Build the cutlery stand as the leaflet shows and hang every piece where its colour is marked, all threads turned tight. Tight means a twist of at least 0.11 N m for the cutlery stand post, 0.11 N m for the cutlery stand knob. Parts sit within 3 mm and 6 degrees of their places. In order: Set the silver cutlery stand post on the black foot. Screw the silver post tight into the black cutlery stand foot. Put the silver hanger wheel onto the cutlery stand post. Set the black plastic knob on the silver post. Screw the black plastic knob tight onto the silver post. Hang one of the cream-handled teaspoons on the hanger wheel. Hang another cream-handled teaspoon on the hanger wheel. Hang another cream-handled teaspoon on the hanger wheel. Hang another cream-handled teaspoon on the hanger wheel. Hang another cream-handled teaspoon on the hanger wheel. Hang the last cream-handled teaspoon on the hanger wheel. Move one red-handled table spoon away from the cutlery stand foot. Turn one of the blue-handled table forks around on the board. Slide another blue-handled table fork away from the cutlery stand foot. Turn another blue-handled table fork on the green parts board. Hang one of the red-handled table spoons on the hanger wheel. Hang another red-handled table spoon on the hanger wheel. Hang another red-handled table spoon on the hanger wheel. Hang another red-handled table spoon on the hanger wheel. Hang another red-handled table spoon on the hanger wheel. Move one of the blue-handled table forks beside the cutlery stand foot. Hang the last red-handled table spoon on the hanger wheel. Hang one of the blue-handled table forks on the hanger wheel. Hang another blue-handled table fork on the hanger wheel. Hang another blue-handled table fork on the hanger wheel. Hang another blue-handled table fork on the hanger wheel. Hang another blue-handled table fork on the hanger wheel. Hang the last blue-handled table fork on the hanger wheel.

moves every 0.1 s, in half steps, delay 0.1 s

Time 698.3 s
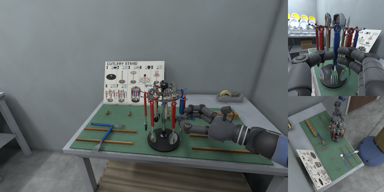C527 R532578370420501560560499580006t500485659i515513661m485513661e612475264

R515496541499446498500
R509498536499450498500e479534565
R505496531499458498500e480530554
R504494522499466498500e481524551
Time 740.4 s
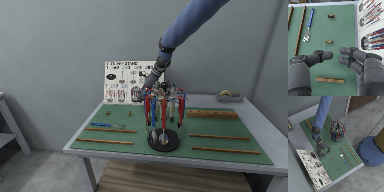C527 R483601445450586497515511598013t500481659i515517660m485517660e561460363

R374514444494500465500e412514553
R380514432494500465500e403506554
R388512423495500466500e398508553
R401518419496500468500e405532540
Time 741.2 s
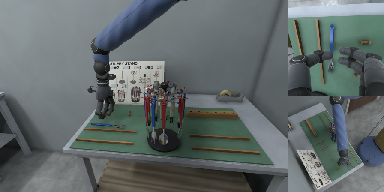C527 R439610417494599491521510597013t500481659i515517660m485517660e526470380

R490530490e482548493
R498516497e494526495
R500506497e498514497
hold
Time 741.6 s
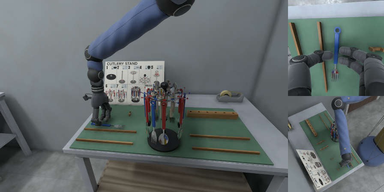C527 R435617415498599490521511597013t500481659i515517660m485517660e521479380

hold
hold
R499500498
R499502498
R500504497
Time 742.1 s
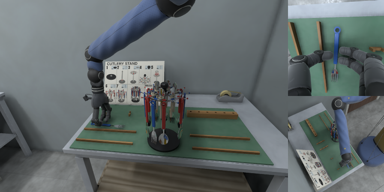C527 R435617415498599490521510597013t500481659i515517660m485517660e521480379

R500504497
R499504498
R499506498
R498508497
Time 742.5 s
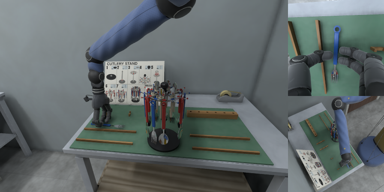C527 R436619415498599490521510597013t500481659i515517660m485517660e521481379

R498508497
R499506498
R499508498
R499498498
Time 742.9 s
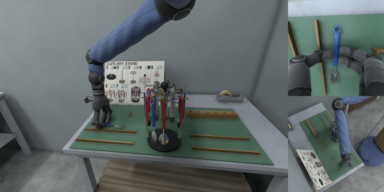C527 R436621414498599490521510597013t500481659i515517660m485517660e521482379

hold
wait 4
Rt500501500
Rt500505500i500496500m500496500
Rt500506500i500495500m500495500
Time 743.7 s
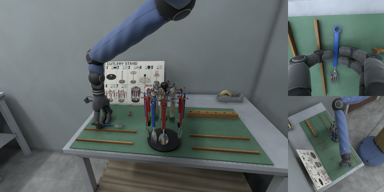C527 R436621414498599490521510597013t500481658i515517660m485517660e521482379

Ri500495500m500495500
Rt500499500i500499500m500499500
Rt500501498i500498498m500498498
Rt500503498m500497498
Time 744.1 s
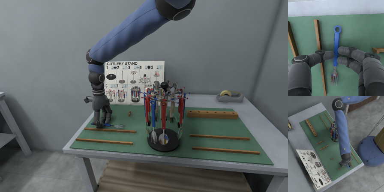C527 R436621414498599490521510597008t500484659i515514661m485514661e521482379

hold
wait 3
R499498498
R499494498
R499488498
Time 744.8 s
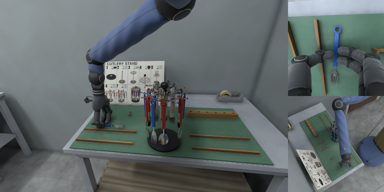C527 R436621414498599490521510597006t500485658i515514659m485513660e521482379

R497474500
R497460500t500503498i500497499m500497498
R496454498t500504498m500496498
R499460498
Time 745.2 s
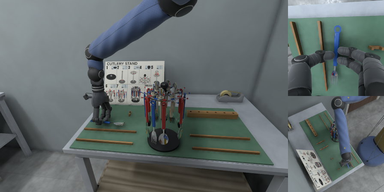C527 R436615415498599490521510597006t500485658i515513659m485513660e523480379

R499470498t500505497i500496499
R499482498m500495498
hold
hold
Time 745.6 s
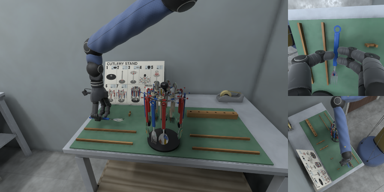C527 R436609414498599490521510597006t500485659i515513660m485513660e524477379

hold
R499490481507504502500e524494492
R498482464518506507500
R500476450524508509500
R500474440527510513500e590524451
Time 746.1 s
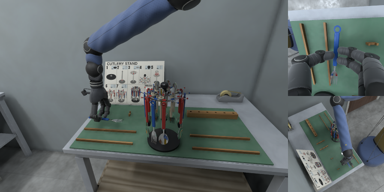C527 R436608411495600496523505597006t500485659i515513660m485513660e530475377

R498474437526512515500e601560428
R500472430530514517500e608594400
R506468421534514519500e611584388
R510466416538516521500e608558387
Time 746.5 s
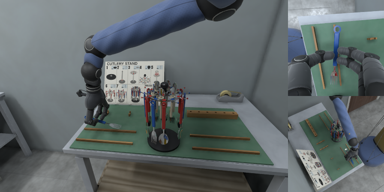C527 R436602398486597518532488594006t500485659i515513660m485513660e550487363

R510470426531514519500
R509478438524510515500
R509484451520508513500
R508486454520508513500
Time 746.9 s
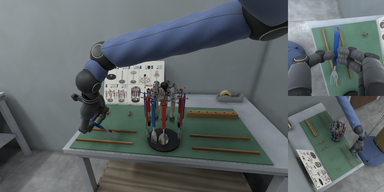C527 R438596383477588541544472586006t500485659i515513660m485513660e568496343

R509484456518506514500
R513484453518506514500e567538378
R514484455518506514500e560548366
R518486457517506512500e549550364
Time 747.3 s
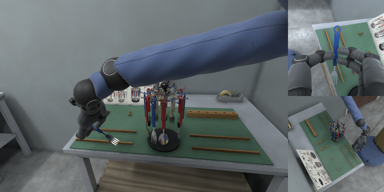C527 R440592374472580553551466579006t500485659i515513660m485513660e581503323

R520486460517506513500
R520488463517506513500
R517488463520506513500
R524486455521508515500
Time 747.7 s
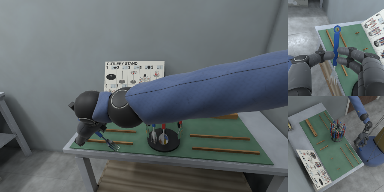C527 R445589365468572561558464573005t500485659i515513660m485513660e588512300

R539482441524510519500
R550480433527512523500e531502380
R567476426531512525500e538480380
R582474422530514527500t500506496e546456381
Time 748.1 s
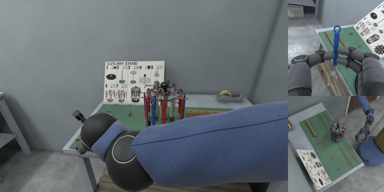C527 R452585353463558573567463564005t500485658i515513660m485512660e593515277

R596476421530514530500e549436391
R608478430528512531500e547422408
R614482446525510531500e542418426
R623486461523508531500e537418443
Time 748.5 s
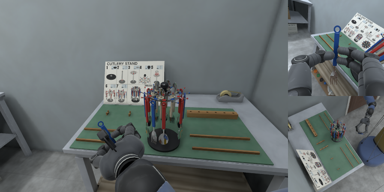C527 R473579338461535585580468550005t500485658i515513660m485513660e603503255

R623492478519506529500e529428459
R625498494515506526500e521442472
R624504513512504526500
R620510531509504526500
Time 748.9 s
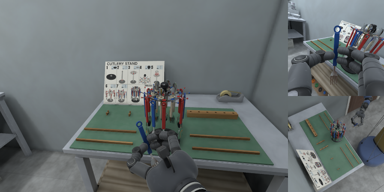C527 R500577333460515590589481542005t500485658i515513660m485513660e609487245

R608516549507504522500
R587520560504504519500
R559516566501504514500
R530508565500502510500
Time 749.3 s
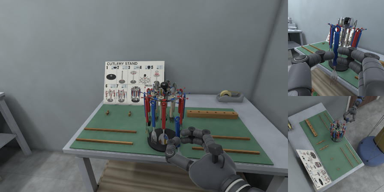C527 R524580342460504591591495540005t500485658i515513660m485513660e611483245

R508500551e497510522
R495494534
R491494519
R494496505
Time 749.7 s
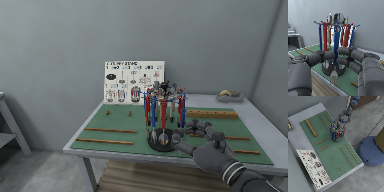C527 R528581354460502592592499540005t500485658i515513660m485513660e610485249

hold
hold
hold
R494488502
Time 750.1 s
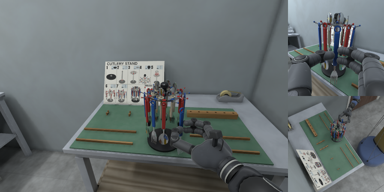C527 R527581355460502592592499540005t500485658i515513661m485513660e610485249

R492478506501502502500
R490476510
R488478514503500500500t500506497i500495497
R490486517
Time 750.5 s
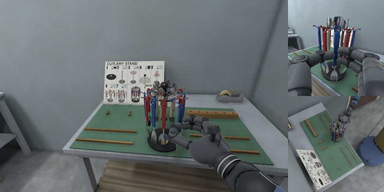C527 R526577357461501592592499539006t500485658i515513661m485513660e610484249

R490494517
R489500518
R489502518
R492504513
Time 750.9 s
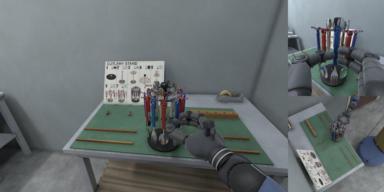C527 R524577361461501592592499539006t500485658i515513660m485513660e610485251

R494504509
hold
hold
hold
R501498502499498498500t500505498
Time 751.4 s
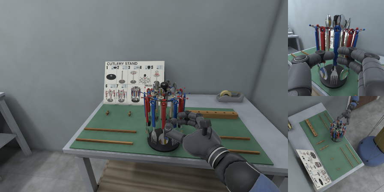C527 R523578363461501592592499539006t500485658i515513660m485513660e609487252

R508498504497492500500i500496498m500496498
R514498509497480500500t500504498
R522498513500468500500i500497498
R527498520500456500500
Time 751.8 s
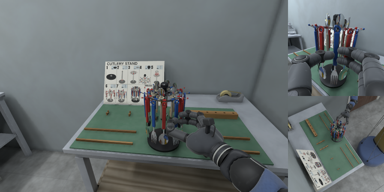C527 R525578364455502589589499546006t500485659i515513660m485513660e610483252

R529498526500448500500m500497499
R530496530499446498500e505480536
R525496531499446498500i500497499
R521496532499452498500
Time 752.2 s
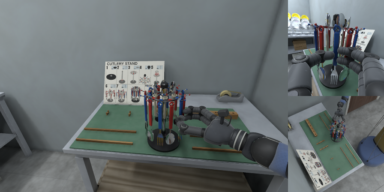C527 R530578369427501568568499573006t500485659i515513660m485513660e612478256

R516496528497458500500
R509494518499470498500
R504496512500482500500
R497498500500496500500
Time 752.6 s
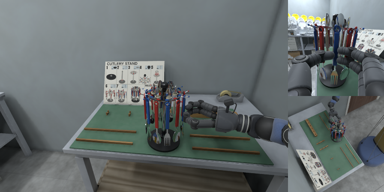C527 R534578374410502544544499590006t500485659i515513660m485513661e611478265

R494500492500508500500
R494498492
hold
hold
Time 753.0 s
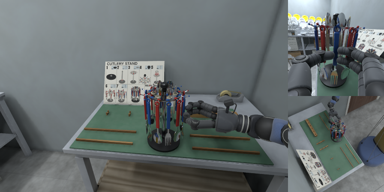C527 R534578373410501544544499590006t500485659i515513660m485513661e611479265

R499498498i500498499
hold
hold
hold
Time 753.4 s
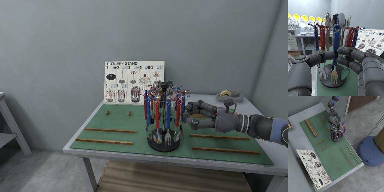C527 R534578373410501544544499590006t500485659i515513660m485513661e611479265

R498496497
hold
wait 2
R497500500499502498500
R497500500498504497500t500503498m500498499
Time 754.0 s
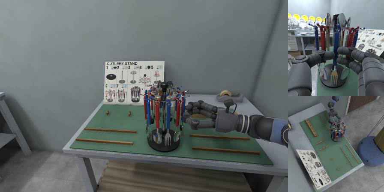C527 R534578373411502545545499589006t500485659i515513660m485513661e611479265

R497498500t500501500i500499500m500499500
Rt500499500i500501500m500501500
Rt500498500i500502500m500502500
Rt500496500i500504500m500504500
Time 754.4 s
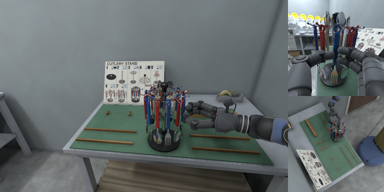C527 R534579374411503546546500589006t500484659i515513660m485513661e612478264

Rt500497500
hold
Rm500501499
hold
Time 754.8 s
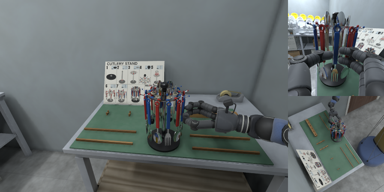C527 R534579374411503546546500589013t500481659i515517661m485517661e612478264

hold
hold
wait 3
R497498500
hold
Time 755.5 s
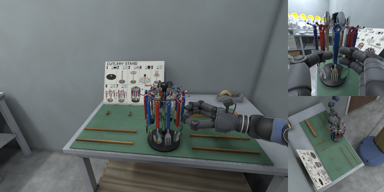C527 R534579374411503546546500589013t500481659i515517661m485517660e612478264

R497496500
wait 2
R507496492
R519496486
R539494479
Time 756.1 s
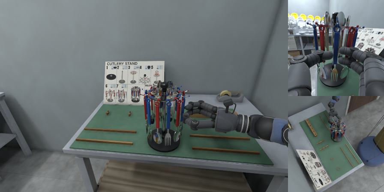C527 R534579373411503546546500589013t500481659i515517661m485517660e612478264

R554490472t500497499i500504499m500504500e503496483
R567484470t500488501i500512500m500512500e504490482
R573478468t500482503i500520505m500520505e503492478
R571476472t500481509i500519509m500519509e502496476
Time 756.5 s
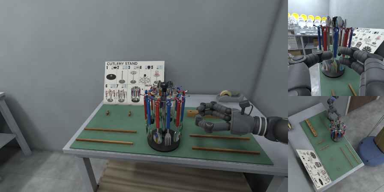C527 R546577368411503546546500589021t500477659i515521660m485521660e613475260

R561476478t500488507i500513508m500513508e501498482
R544480485i500506504m500506504e500502490
R524486489
R511492494
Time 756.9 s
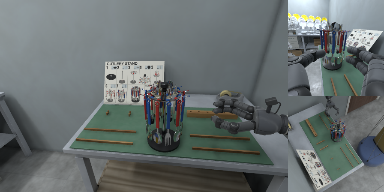C527 R560573363411504546546500589058t500459667i515540669m485540669e614471255

hold
hold
Rt500499500
hold
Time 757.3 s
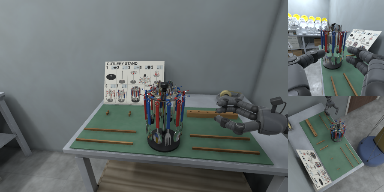C527 R562573362411503546546500589058t500459667i515540669m485540669e614471254

hold
hold
hold
hold
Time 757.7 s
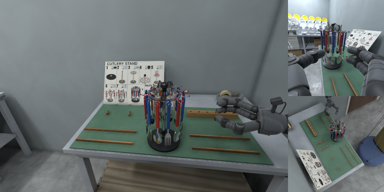C527 R562573362411503546546500589059t500458667i515540669m485540669e614471254

hold
hold
hold
hold
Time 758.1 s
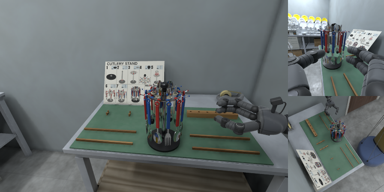C527 R562573362411503546546500589059t500458667i515540669m485540669e614471254

done
